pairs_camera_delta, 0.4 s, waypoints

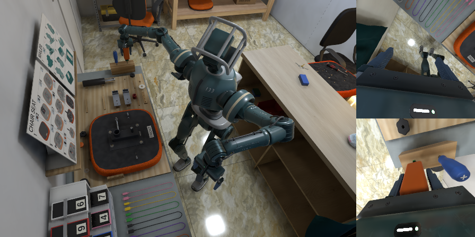R -406 -509 1795, -9 59 80, -94 21 -26, 54. L 115 242 959, -7 62 78, -66 -62 43, 110. Base. Camera 1277, 7 -62 -78

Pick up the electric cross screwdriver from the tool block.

R: position x=+0 y=+0 z=+0 rotation rx=+0.0 ry=+0.1 rz=+0.2 grip=-22 | base forward=+0 left=+0 turn_left=+0.0
